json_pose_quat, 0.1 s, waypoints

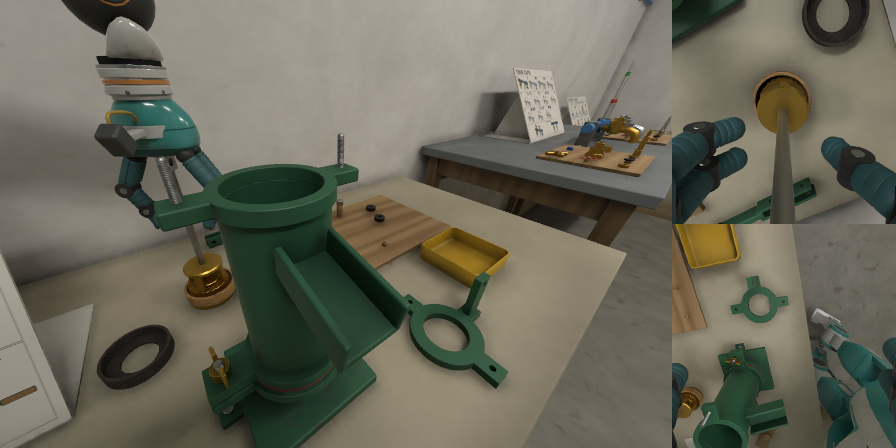R 362 -197 387, 0 1 -100, -88 -48 -1, 126, tips 0 -75 146, 12 74 147, -12 74 147. L 495 210 150, 0 1 -100, -11 99 1, 50, tips 0 34 145, 12 -34 146, -12 -33 146. Base. Head 0 30. Camera 198 0 309, 87 0 -50, 0 -100 0
{"right": {"position": [0.362, -0.197, 0.387], "rotation": [0.004, -0.859, 0.512, 0.000], "gripper": 0.126, "thumb": [0.000, -0.075, 0.146], "index": [0.012, 0.074, 0.147], "middle": [-0.012, 0.074, 0.147]}, "left": {"position": [0.495, 0.210, 0.150], "rotation": [0.001, -0.054, 0.999, 0.003], "gripper": 0.050, "thumb": [0.000, 0.034, 0.145], "index": [0.012, -0.034, 0.146], "middle": [-0.012, -0.033, 0.146]}, "base": [0.000, 0.000, 0.000], "head": [-0.002, 0.525]}

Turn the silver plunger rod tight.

{"right": {"position": [0.361, -0.197, 0.385], "rotation": [0.007, -0.859, 0.512, 0.002], "thumb": [0.000, -0.074, 0.146], "middle": [-0.012, 0.074, 0.146]}, "left": {"position": [0.495, 0.210, 0.149], "rotation": [0.001, -0.206, 0.979, 0.003], "gripper": 0.051, "thumb": [0.000, 0.035, 0.145], "index": [0.012, -0.033, 0.146]}, "head": [0.003, 0.523]}
